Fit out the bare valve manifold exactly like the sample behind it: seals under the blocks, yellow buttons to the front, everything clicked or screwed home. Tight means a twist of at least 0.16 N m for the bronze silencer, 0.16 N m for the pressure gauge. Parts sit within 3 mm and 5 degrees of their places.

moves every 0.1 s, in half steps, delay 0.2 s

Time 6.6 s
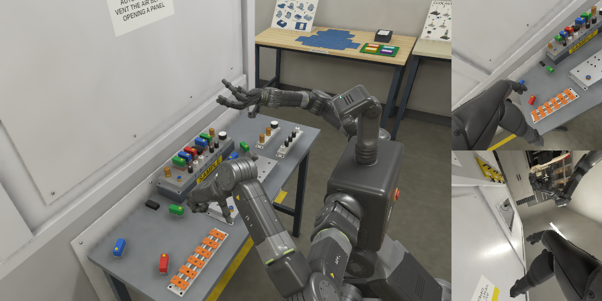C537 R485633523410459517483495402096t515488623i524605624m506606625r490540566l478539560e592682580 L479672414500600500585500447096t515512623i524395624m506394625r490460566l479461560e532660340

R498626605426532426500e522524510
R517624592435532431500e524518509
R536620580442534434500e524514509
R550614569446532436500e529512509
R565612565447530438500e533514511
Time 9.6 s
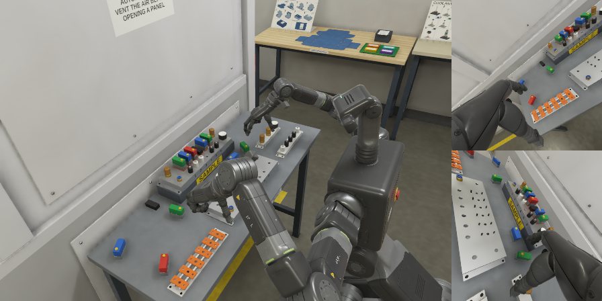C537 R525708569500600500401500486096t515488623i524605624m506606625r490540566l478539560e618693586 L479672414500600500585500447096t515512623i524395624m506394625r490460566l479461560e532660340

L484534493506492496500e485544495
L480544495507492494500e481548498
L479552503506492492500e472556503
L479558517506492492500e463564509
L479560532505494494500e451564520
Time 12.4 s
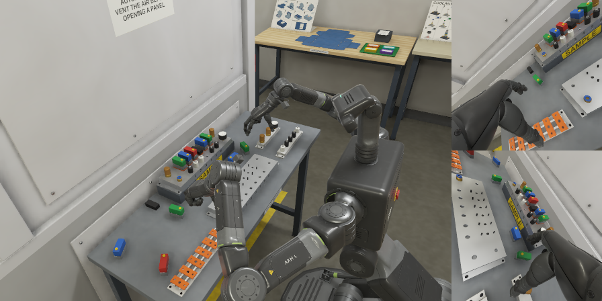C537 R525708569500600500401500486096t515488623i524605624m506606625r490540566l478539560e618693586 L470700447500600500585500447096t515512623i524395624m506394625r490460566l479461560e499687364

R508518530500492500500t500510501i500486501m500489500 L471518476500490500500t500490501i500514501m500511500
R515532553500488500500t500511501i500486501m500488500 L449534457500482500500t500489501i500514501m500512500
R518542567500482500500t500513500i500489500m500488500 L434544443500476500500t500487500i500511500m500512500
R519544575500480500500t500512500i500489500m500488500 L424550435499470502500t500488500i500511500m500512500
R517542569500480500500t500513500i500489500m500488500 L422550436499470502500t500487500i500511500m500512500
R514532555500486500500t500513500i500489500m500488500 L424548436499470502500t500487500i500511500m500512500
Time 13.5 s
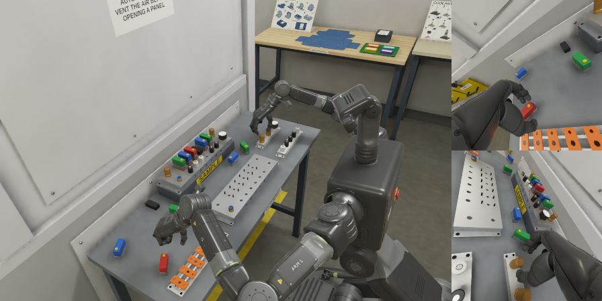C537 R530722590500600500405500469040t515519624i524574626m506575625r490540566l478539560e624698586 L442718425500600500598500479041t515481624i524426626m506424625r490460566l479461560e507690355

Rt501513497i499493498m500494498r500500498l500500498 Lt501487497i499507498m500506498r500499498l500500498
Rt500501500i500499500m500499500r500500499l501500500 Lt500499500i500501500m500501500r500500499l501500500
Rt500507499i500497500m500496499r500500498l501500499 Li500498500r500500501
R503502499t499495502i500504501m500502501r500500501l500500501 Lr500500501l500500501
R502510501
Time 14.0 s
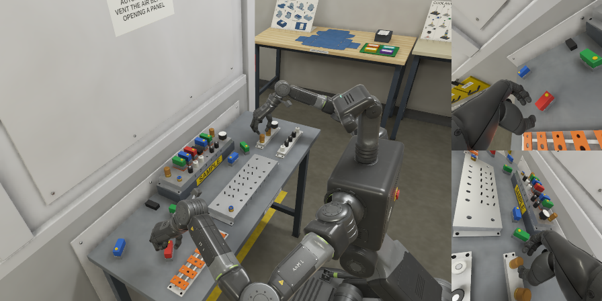C537 R530722590500600500405500469029t516525623i523569625m506570625r490540565l479539559e623698586 L440720424500600500598500479030t516475623i523431625m506429625r490460565l479461559e507690354

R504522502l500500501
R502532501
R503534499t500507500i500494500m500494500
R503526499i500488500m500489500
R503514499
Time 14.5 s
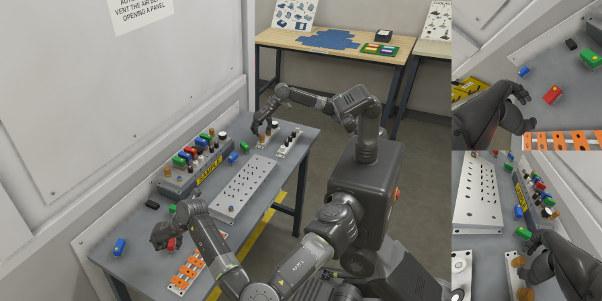C537 R530727590500600500405500469035t515522625i523572625m506572625r490540566l479539560e625700585 L441720424500600500598500479036t515479624i524428625m506428625r490460566l478461560e507690354

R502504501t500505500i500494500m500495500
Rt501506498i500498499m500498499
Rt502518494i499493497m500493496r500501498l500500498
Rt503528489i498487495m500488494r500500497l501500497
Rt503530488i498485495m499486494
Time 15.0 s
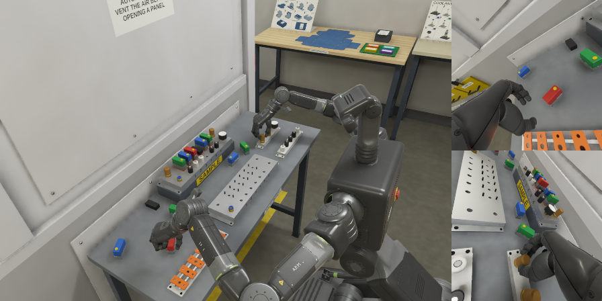C537 R530730590500600500405500469019t515529625i524563626m506563626r490540566l479539560e625701585 L441720424500600500598500479036t515479624i524428625m506428625r490460566l478461560e507690354

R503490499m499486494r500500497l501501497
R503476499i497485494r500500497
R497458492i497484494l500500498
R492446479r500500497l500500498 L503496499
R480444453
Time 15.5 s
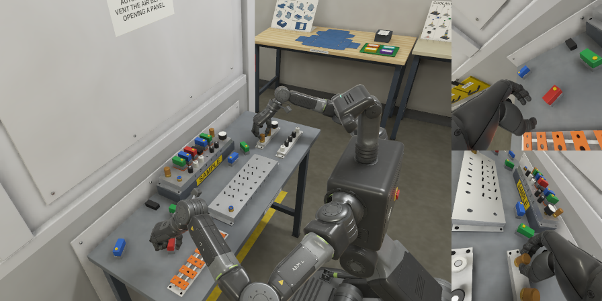C537 R530727590500600500405500469016t515531624i524562625m505562625r490540561l479540555e624700585 L440720424500600500598500479036t515479624i524428625m506428625r490460566l478461560e507690354

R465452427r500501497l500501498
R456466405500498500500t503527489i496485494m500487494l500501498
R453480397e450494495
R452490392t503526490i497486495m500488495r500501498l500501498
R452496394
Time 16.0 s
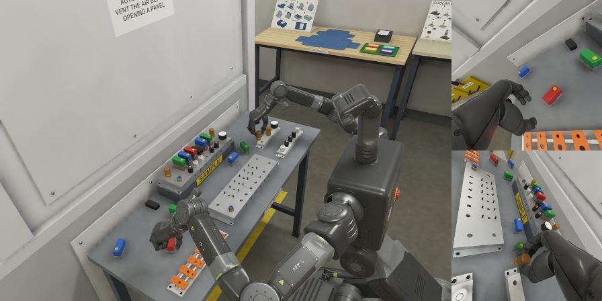C537 R522717574500600500405500468016t515531624i524562625m505562625r490541558l478541552e614698585 L440719424500600500598500479036t515479624i524428625m506428625r490460566l478461560e507690354

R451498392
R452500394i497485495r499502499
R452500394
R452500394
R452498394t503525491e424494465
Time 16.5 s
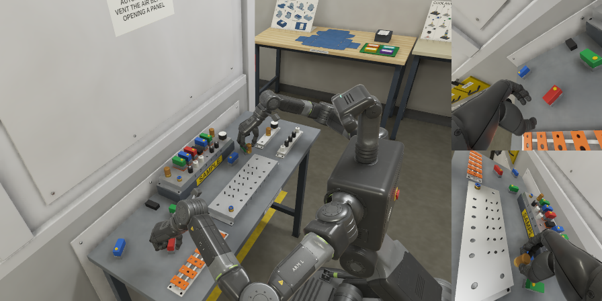C537 R509716547501600500405501468016t515531624i525562625m505562625r490543556l478542551e597698580 L440720424500600500598500479036t515479624i524428625m506428625r490460566l478461560e507690354

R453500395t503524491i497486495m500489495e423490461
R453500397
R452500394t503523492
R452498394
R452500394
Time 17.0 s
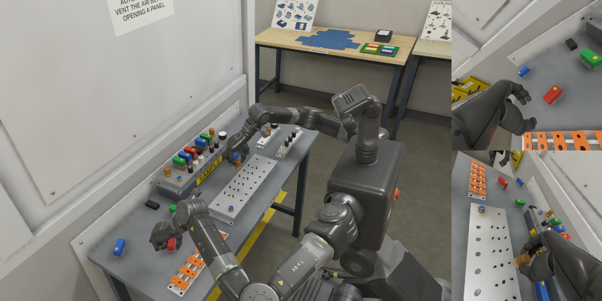C537 R496717520501600500405501468016t515531624i524562625m505562625r490543556l478542551e577697569 L440720423500600500598500479036t515479624i524428625m506428625r490460566l478461560e507690354

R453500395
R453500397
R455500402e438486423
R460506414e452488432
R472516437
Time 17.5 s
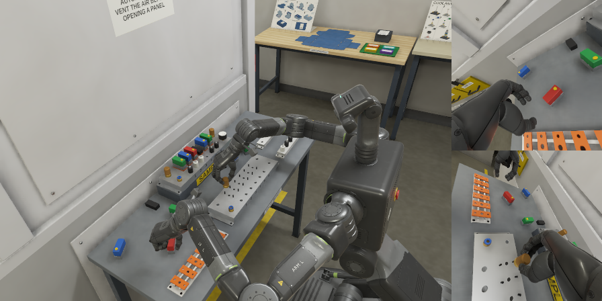C537 R483718493501600500405501468016t515531624i524562625m505562625r490543556l478542551e559694551 L440720423500600500598500479036t515479624i524428625m506428625r490460566l478461560e507690354

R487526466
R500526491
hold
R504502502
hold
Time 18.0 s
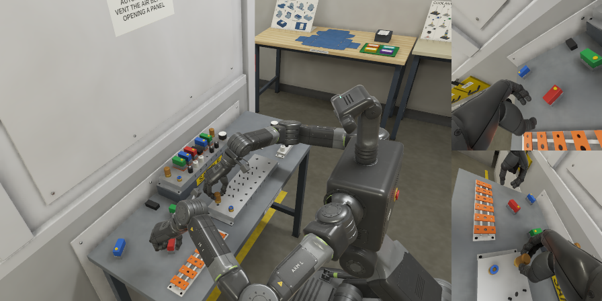C537 R478723482500600500405500468016t515531624i524562625m505562625r490543556l478542551e555696544 L440720424500600500598500479036t515479624i524428625m506428625r490460566l478461560e507690354

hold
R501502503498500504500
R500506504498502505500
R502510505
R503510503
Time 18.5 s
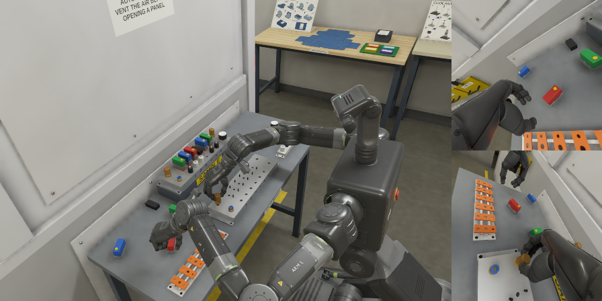C537 R478724483499600499405499468016t515531624i524562625m505562625r490543556l478542551e556697545 L440720423500600500598500479036t515479624i524428625m506428625r490460566l478461560e507690354

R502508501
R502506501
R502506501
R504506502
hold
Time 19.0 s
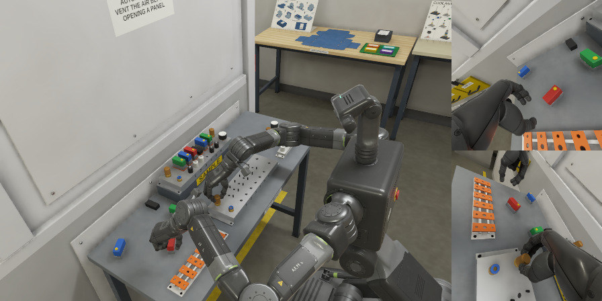C537 R478726483498600499405498469016t515531624i524562625m505562625r490543556l478542551e556699545 L440720423500600500598500479036t515479624i524428625m506428625r490460566l478461560e507690354

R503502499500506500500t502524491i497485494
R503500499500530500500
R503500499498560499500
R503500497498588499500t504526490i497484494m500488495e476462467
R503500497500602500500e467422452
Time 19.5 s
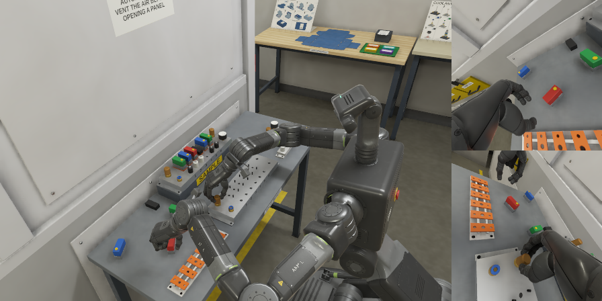C537 R478727483498600499402498482016t514531624i524562625m505562625r490543556l478542551e555699543 L440719423500600500598500479036t515479624i524428625m506428625r490460566l478461560e507690354

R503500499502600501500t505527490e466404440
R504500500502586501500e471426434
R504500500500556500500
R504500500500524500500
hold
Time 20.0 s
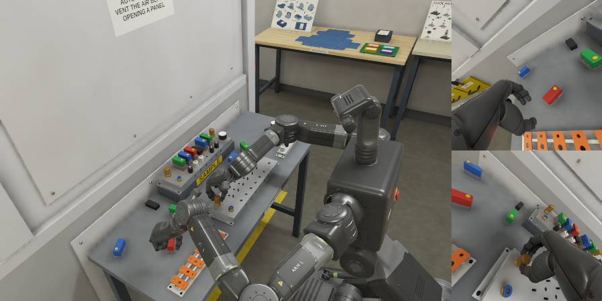C537 R477727483497600501417497556016t513531624i524562625m505562625r490543556l478542551e548682532 L440720423500600500598500479036t515479624i524428625m506428625r490460566l478461560e507690354

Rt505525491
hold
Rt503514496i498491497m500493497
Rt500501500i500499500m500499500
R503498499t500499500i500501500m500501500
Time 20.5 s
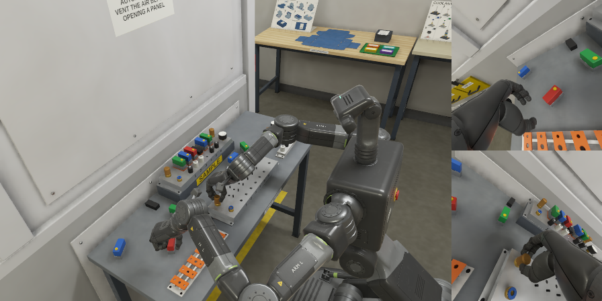C537 R478727483497600501420497560017t514531624i524562625m505562625r490543556l478542551e548682531 L440720423500600500598500479036t515479624i524428625m506428625r490460566l478461560e507690354

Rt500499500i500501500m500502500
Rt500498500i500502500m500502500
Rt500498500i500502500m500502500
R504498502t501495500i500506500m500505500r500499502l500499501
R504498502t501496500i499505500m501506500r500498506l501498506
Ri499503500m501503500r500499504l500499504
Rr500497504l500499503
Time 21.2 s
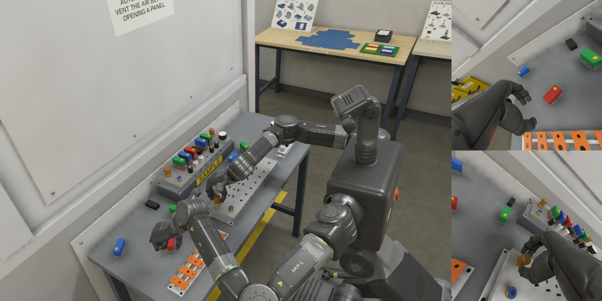C537 R478727483497600501420498560029t514525624i524569626m505569625r490542558l478540552e548682531 L440720423500600500598500479036t515479624i524428625m506428625r490460566l478461560e507690354

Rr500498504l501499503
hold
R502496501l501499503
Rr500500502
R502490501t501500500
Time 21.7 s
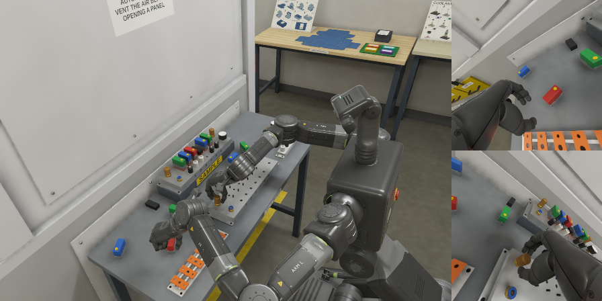C537 R478727483497600501420498560030t514524624i523569626m506570625r490539564l479539558e548682531 L440720423500600500598500479036t515479624i524428625m506428625r490460566l478461560e507690354

R504478500r500501501l500501501
R506464505r500501501e504466502 L508496510500498500500
R509450513e507448508 L519496526500496500500
R519452535500496500500t500495500i500505500m500505500e519452535 L535494553500492500500
R535468562500486500500t500490500i500510500m500510500e532476570 L550494578498486499500
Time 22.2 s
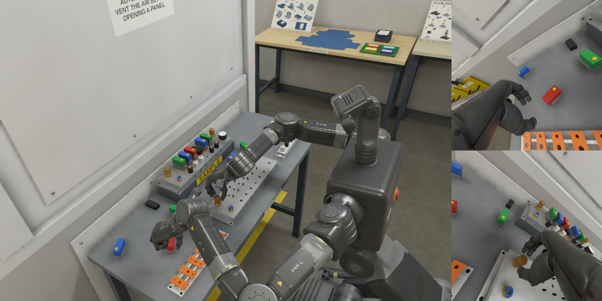C537 R478721484497600501420497560030t515524624i523569626m506570625r490540566l478539559e549676532 L442719426500600500598500480036t515479624i524428625m506428625r490460566l478461560e506691355

R548486588500476500500e550496602 L561494598498482499500
R554496602498468499500e566508616 L566494605500478500500e446514583
R555500605499466497500e577512615 L568492606500478500500e446512598
R556500603501464498500e588514606 L567492603500478500500e449508606
R555500600500464500500e595516596 L566494601500480500500e455492613
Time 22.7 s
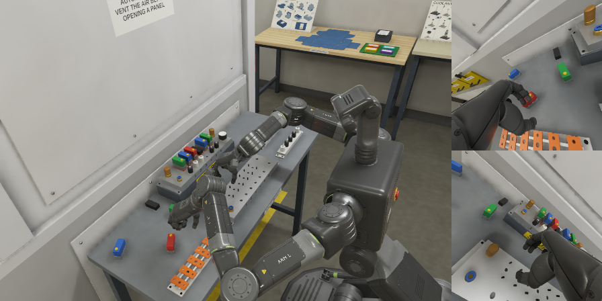C537 R489717505497600500409498542050t515515624i523579626m506579625r490540566l478539559e563675556 L456718449500600500600500496036t515479624i524428625m506428625r490460566l478461560e494694373

R554498602500464500500e602518589 L566494601500480500500e462468612
R555500605501464498500e607520578 L565496602498480499500e469450616
R555500605501464498500e607520564 L562498599498480499500e479444613
R555500605500464500500e609518554 L554502584500484500500e488446598
R556500603500464500500 L541504560e497456569
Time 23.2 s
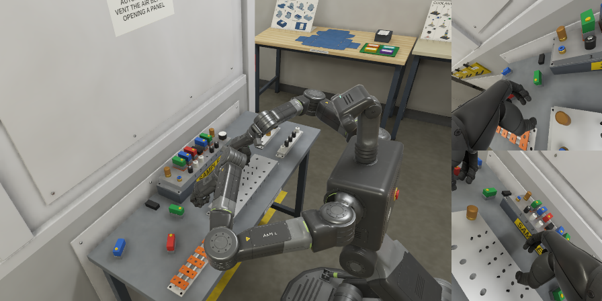C537 R502717531498600500401498512050t515514624i523579626m506579625r490540566l478539559e589679578 L472718474500600500599500514036t515479624i524428625m506428625r490460566l478461560e485687402

R556502603501464498500 L525504536e501472542
R554498602501464498500 Le501486516
R554500602500464500500
R553500601500464500500
R554502602501464498500
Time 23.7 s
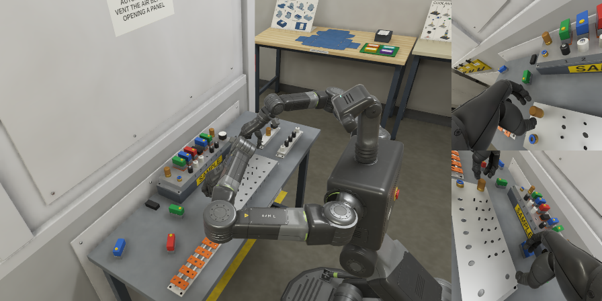C537 R516718557498600499402498481050t515514624i523579626m506579625r490540566l478539559e614683586 L478719483500600500598500517036t515479624i524428625m506428625r490460566l478461560e485680411

R554500602503464499500
R554500604503464499500
R553500601503464499500
R554500599501462498500
R554500599500462500500e494498499
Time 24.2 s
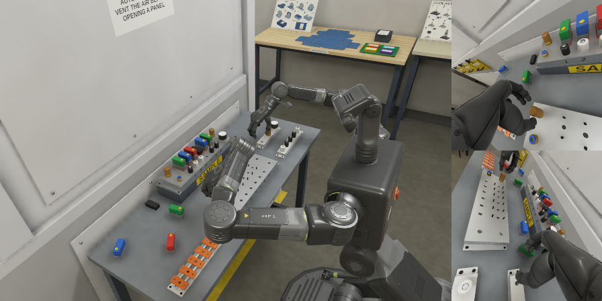C537 R530719583499600500413499452050t515514624i523579626m506579625r490540566l478539559e624687587 L478719483500600500598500517036t515479624i524428625m506428625r490460566l478461560e485680411

R553500601502464501500
R554500604503464499500
R552500598503470499500
R549504591503482499500
R540510571
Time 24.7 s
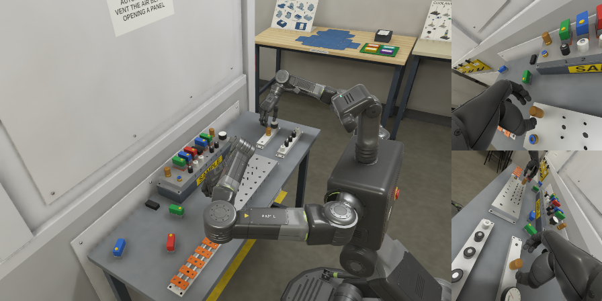C537 R543719610499600499431498428050t515514624i523579626m506579625r490540566l478539559e619686587 L478719483500600500598500517036t515479624i524428625m506428625r490460566l478461560e485680411

R525520542
R510520518
R503512503
hold
hold
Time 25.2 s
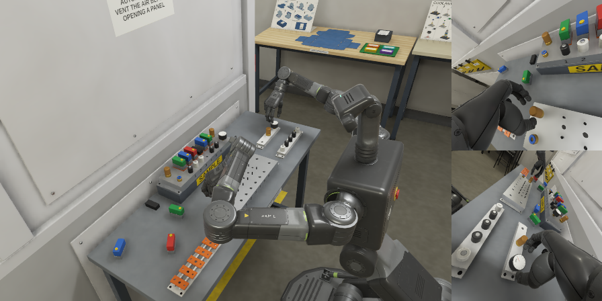C537 R548724620499600500433499426050t515514624i523579626m506579625r490540566l478539559e614686586 L478719483500600500598500517036t515479624i524428625m506428625r490460566l478461560e485680411

hold
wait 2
R501496494
hold
R500496496
hold
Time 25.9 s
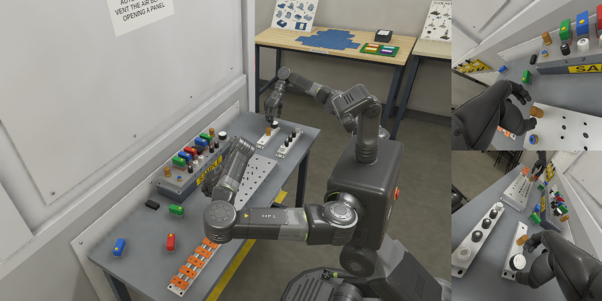C537 R549724620499600500433500426050t515514624i523579626m506579625r490540566l478539559e615686586 L478719483500600500598500517036t515479624i524428625m506428625r490460566l478461560e485680411

L499498497
hold
R502500496 L500502496
R501508498500498500500 L500508496e500496496
R501518498 L500518496e501492498
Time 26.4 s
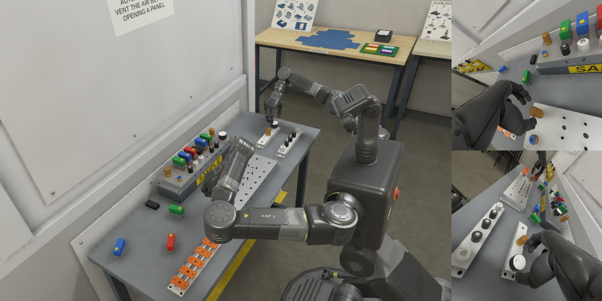C537 R548724620499600500433500426050t515514624i523579626m506579625r490540566l478539559e615686586 L477719483500600500598500517036t515479624i524428625m506428625r490460566l478461560e485680411

R501528498 L501526498e501488498
R502530496501500498500t500506500i500495500m500495500 L502530496t500494500i500505500m500505500e501490498
R502524496t500511500i500489500m500489500 L502524496i500510500m500510500e501490498
R501514498t500504500i500498500m500498500 L502514496t500494500i500505500m500505500e501488498
Rt501513498i500494499m500495498r500500498l501500499 Lt500495500i500505500m500505500e502484501
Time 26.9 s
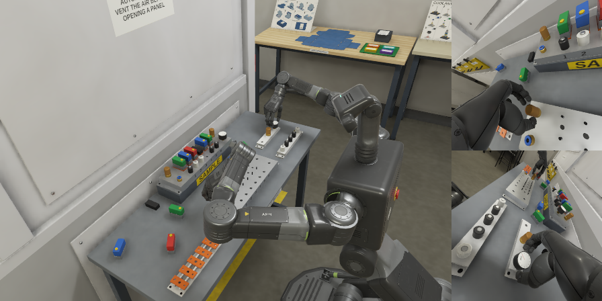C537 R548730620500600500434500425041t515519624i523575626m506575625r490540566l478539559e614689586 L477725483500600500598500517028t515475624i524432625m506432625r490460566l478461560e485678410

Rt500504499i500496499m500497499r500500499l501500500 L501500498t500496500i500503500m500503500
R500496496t501515497i499489498m500490498r500500498l500500498 Lt500496500e502482501
Rt502525492i498484496m500485496r500500497l500500497 Lt501491497i499504498m500504498r500500499l501500499
Rt503529490i498484496m499486495 Lt502480493i498509497m500508496r500500497l501500497e503482503
R501490498t503530490i498484496m499486495r500500497l501501498 L501498498500510500500t503475491i498511496m500510495
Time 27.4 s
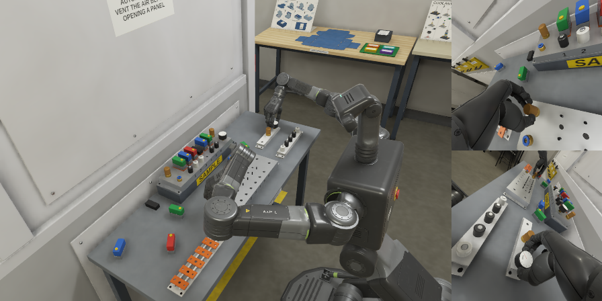C537 R548731620500600500434500425033t515523624i524570625m506570625r490540564l479539557e614689586 L477726483500600500598500517019t515471625i524437626m506437626r490460566l478461560e486674410

R501478498r500500497l501501498 L499496497500532500500t503474490i498513496m500511495r500500497
R501460494l501501498 L500496496502562501500t503473489i498514495m500512494r500500497l501500497
R499438488r500501497l500500498 L500496496502590501500i498513495
R496426474e510470502 L500496496500608500500t502474490r500500497
R492432446r500501497l500500498e529476504 L499498497500614500500t502476491i498512496m499511495r500500497l500500498
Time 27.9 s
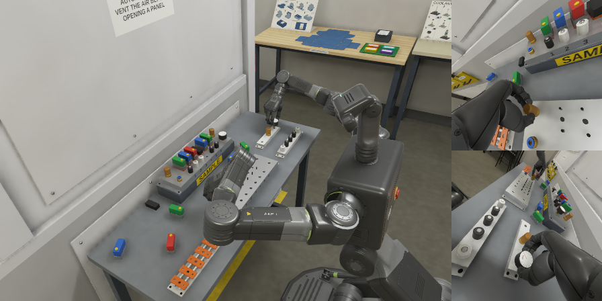C537 R548724620500600500434500425032t515524624i523571625m505570625r490541560l479540554e614687586 L478727483500600500598500479017t516469624i524437625m506438625r490460561l479461555e486674399

R487450423 L499498497502612501500t501477491i498511496m499510495l500500498
R486470410 L499496497503602499500t501479492m499509496r500499497l500499498
R484488409r500501499l500501499 L499496497503594499500t501480493i499510497m500509496
R484498409 L499496497503592499500l500499499
R484502409 L499496497502592501500i499511496r500499499l500499499
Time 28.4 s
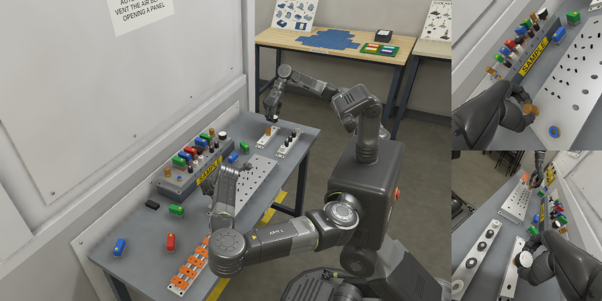C537 R545714602500600501434501425032t515524624i523571625m505570625r490542557l479541552e623684587 L477727483500600499543499410017t516469624i523437625m505438625r490459557l479460552e490678382

R484502409e518502499 L499498497500590500500e492510518
R484504409e511500501 L499498497500592500500
R484506405497498501500e509502500 L499496497501596498500t500479492i498512496r499499499l500499499
R483508398 L501496498501604498500t500477491i497513496m500511495
R480508390 L501496498501612498500t500476491i497514496m500512495r499498499e480512592
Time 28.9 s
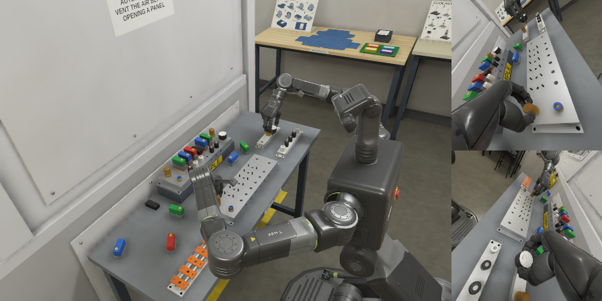C537 R541715579500600501434500425032t515524624i523571625m505570625r490542556l478541551e627686587 L477727483499600500465499406017t516468624i525437625m506437625r490458556l478459551e488682387

R479508387 L501496498500614500500
R481510388 L501496498498614499500i498514495r500499500
R483514398 L501496498498598499500t500478491e495498601
R486518410 L501496498498578499500t500480493i498512496m500511495
R491524443e483504499 L501496498498544499500t500481493
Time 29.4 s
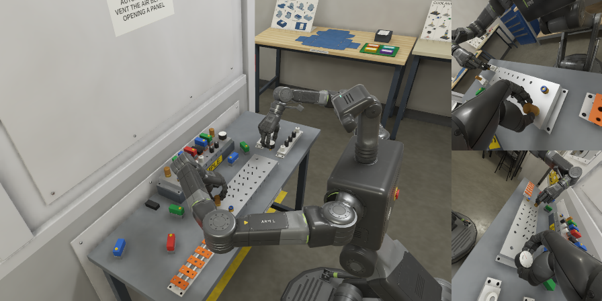C537 R536719552500600500434500425032t515524624i523571625m505570625r490542556l478541551e623687587 L477727483500600501404500473016t515468624i524437625m506437625r490457556l478458550e485684411

R496528474 Li498511497
R500520491 L502496496500504500500t501482494i498510497m499510496
R502508496 Lt501483494
hold
Lt501484495m500509496
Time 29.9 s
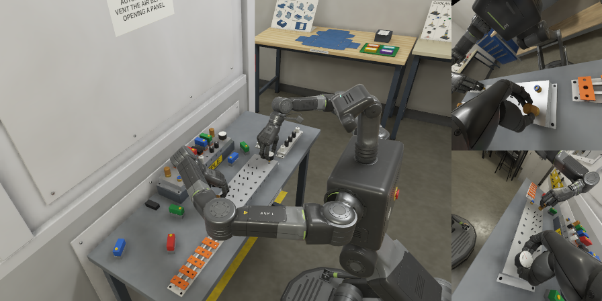C537 R534724545500600500434500425032t515524624i523571625m505570625r490542556l478541551e621688587 L477727483500600500400500493017t515469624i524437625m506437625r490457556l478458550e485684417

Rt501529490r499501499 Lt501483494
hold
hold
Lt502481493i498511496m500510495
R500498500
Lt502480493m500511496
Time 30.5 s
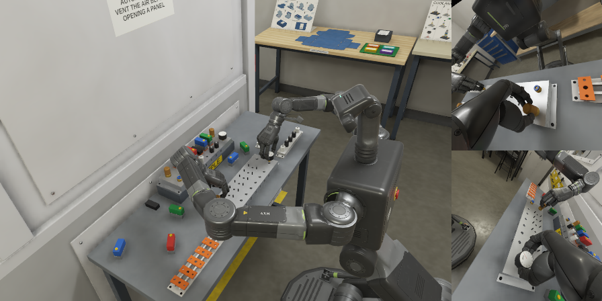C537 R534724545500600500434500425032t514524624i523570625m505571625r490543556l478541551e621688587 L477727483500600500400500493017t515469624i524437625m506437625r490457556l478458550e485684417

R501498498 Lt502478492i498512496m500511496
Lt502477491m500512495
Lt502478492
R503500499 Lt501487496i498507498m500507497
R503506497500502500500t504529490 Lt500499500i500501500m500501500
R503510497500504500500 L501496498499484502500t500501500i500499500m500499500
R501510498 L501496498499450502500t500501500i500499500m500498500
R501510498 L500498496500416500500t500502500i500498500m500498500e499502420
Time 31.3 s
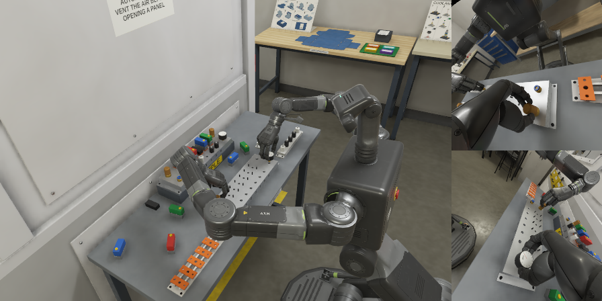C537 R535725545500600500434500425032t514524624i523570625m505570625r490543556l478541551e622689587 L477726483500600500400500492019t515470624i524437625m506436625r490457556l478458550e485684416

R502508496 L500498496502396501500t500502500i500498500m500498500
R502506496 L500498496502386501500t500503500i500497500m500498500
R501504498 L502498496502382501500i500498499e518488394
R501504498 L503498497503384499500t500501500
L504498500503396499500e521466430
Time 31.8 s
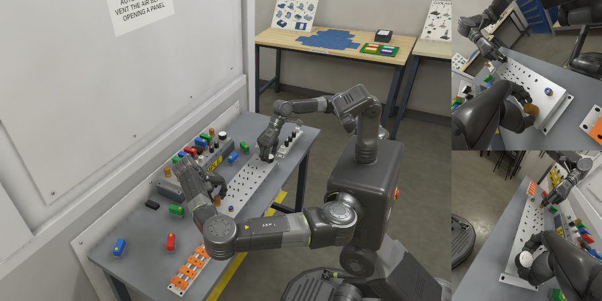C537 R534728545500600500433500426032t514524624i523570625m505570625r490543556l478541551e622690587 L477726483499600499436499423025t514473624i525432626m506433625r490457556l478458550e487683393

R503504499499502497500 L503498499503404499500i500501500
R503504499498514499500 L502498501502410501500i499500501r500500503l500501501
R503502497500530500500 L503498499502412501500t500501500m500499500r500503506l501502505
R503502497500544500500 L504498500502416501500r500501504l500502504
R502502496500564500500 L503498499500412500500r500503504l501502506e493512516
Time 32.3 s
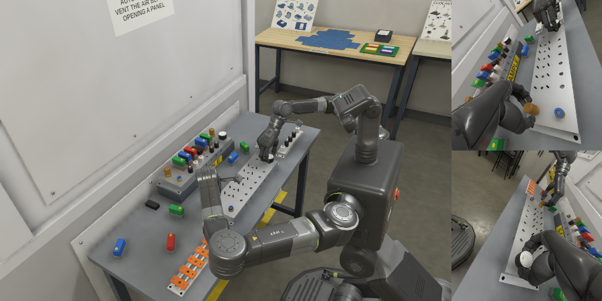C537 R534728545500600499428499430032t514524624i523570625m505570625r490543556l478541551e623690587 L477727483500600500517500401026t514474624i524432625m506433625r490457557l478459551e491676381

R503504497500582500500 L502496501500408500500r500502503e484528539
R502504496500592500500 L500498500500402500500t501500500r500502503l501500504
R502504496500596500500e485518500 L501498503500402500500r500500502l500500502
R502502496500598500500e459534499 L501498503499402502500t501498500i500504500m500503500r500499503l500500502
R501502498499606502500 L500498500499404502500t500496500i500506500m500505500
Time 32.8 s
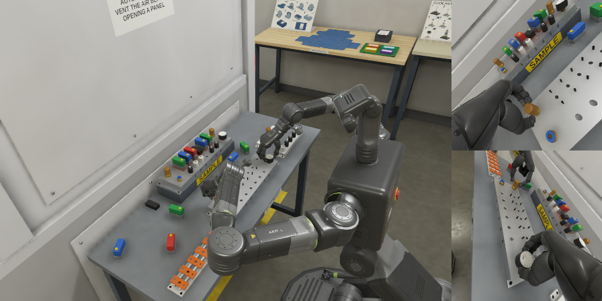C537 R534728545500600499401500486032t514524624i523570625m505571625r490543556l478541551e626688587 L477726483500600500582500443028t515475624i524432626m506432625r490461564l479461558e487678391

R501502498499614502500 L501498498499414502500
R501502498500618500500e384506480 L503498499498446499500t500501500i500501500m500501500
R500502496500618500500t505529490i498483495e375478471 Lt501492498i499504498m500503498r500500499l500500499
R500502496500618500500e382442466 Lt503480494i498510496m500508496r500500497l501500497
R501502498501614498500e397414461 L502498496t502479493
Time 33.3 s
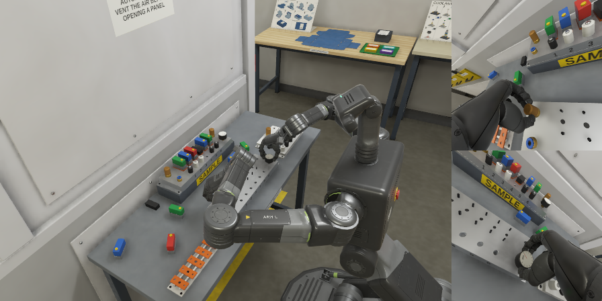C537 R534728545498600499430500572032t514524624i524570625m505571625r490543556l478541551e603691583 L477726483500600501600500504022t515473624i524437626m506436625r490460566l478461560e485677407

R501502498501594498500e423410462 Li499510497m500507497r500500497l501499497
R503500499503572499500e445428466 Lt502479493i499512497m500509497r500500497l501499497
R503500499503540499500 Lt502476492i498513496m500510496
Lt503473490i497514495m499512495r500500497l500500498
Lm499511495r500500497l500500498
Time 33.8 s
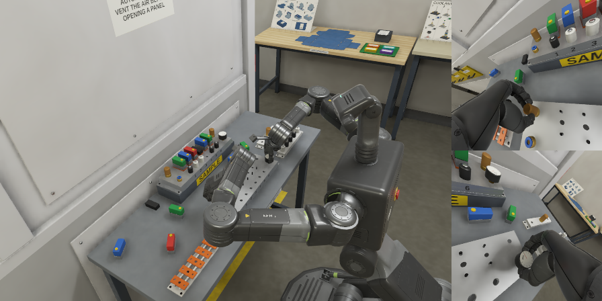C537 R534728545498600501503499600032t515524624i524570625m505570625r490543556l478541551e586674576 L477726483500600500600500504017t515470624i524438625m506438624r490460562l479460555e485677407

Lt502474490i498513495m499510495l500500498
Rt505528491i498484496 Lt502476491m500509496r500499497l500499498
R501500498498502499500t502514497i499492498m500493498 L502498496500522500500t502477492i499512496l500499498
R501498498499502497500t500499500i499500500m500499500e497486497 L502498496500556500500e505498445
R499496497499478497500i500501500m500501500e513458500 L502498496500590500500t501478492i498511496m500508496r500499499l500499499
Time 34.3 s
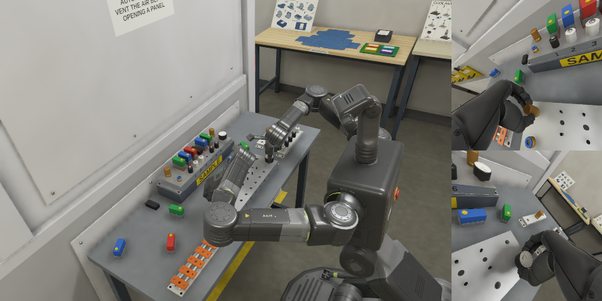C537 R534728545498600501506499600032t515524624i524570625m505570625r490543556l478541551e586674576 L477726483500600500600500503017t515470624i524439625m506439624r490460558l479460552e485677405

R499496497501438498500t500499500i500502500m500502500e541456512 L502498496500608500500t501479493m500508497
R501496498500408500500t500498500i500502500m500502500 L502498496500612500500t501480493i497510496r499498499
R504498500500400500500t500497500i500503500m500502500e586498537 L502498496500608500500e521508426
R504498502500402500500t500497500m500503500 L501498498500600500500t501481494
R502498501502406501500 L501498498502596501500t501479493i498513496m499509496
